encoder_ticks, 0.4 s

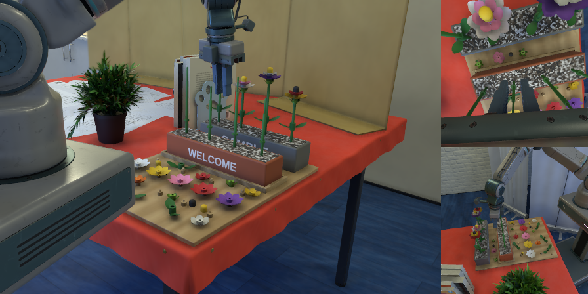R joints -138 -56 -122 92 -58 60 56, 637 -68 198, 10 -5 -99, -39 -92 1, 19. Torso joints 562. Base. Camera -351 -485 442, 86 37 -34, 40 -91 4
479,1412,661,3095,1387,2726,2686,19,562,0,0,2048

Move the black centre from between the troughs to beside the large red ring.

416,1289,591,3024,1294,2681,2873,19,564,0,0,2048
